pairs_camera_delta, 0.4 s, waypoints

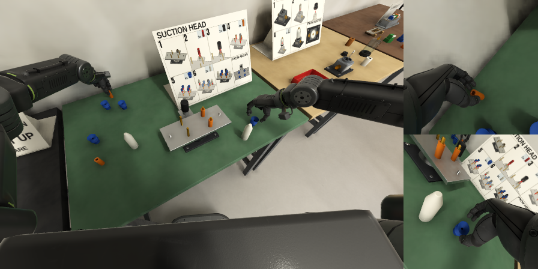R 215 -73 596, 0 54 84, -72 -58 37, 41, tips 13 12 104, 20 66 106, 5 67 105, -8 34 55, -18 33 50. L -435 -205 696, 0 55 84, 31 80 -52, 21, tips 13 -23 105, 20 -56 106, 5 -57 106, -8 -33 56, -18 -33 50. Base. Camera 511, 0 -54 -84

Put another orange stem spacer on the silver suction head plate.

R: position x=+0 y=+0 z=+0 grip=+1 thumb thumb_x=+0 thumb_y=+0 thumb_z=+0 index index_x=+0 index_y=+0 index_z=+0 middle middle_x=+0 middle_y=+0 middle_z=+0 ring ring_x=+0 ring_y=+0 ring_z=+0 little little_x=+0 little_y=+0 little_z=-1 | L: position x=-1 y=+7 z=+9 grip=-21 thumb thumb_x=+0 thumb_y=-8 thumb_z=+0 index index_x=+0 index_y=+8 index_z=+0 middle middle_x=+0 middle_y=+8 middle_z=+0 ring ring_x=+0 ring_y=+0 ring_z=+0 little little_x=+1 little_y=+0 little_z=-1 | base forward=+0 left=+0 turn_left=+0.0
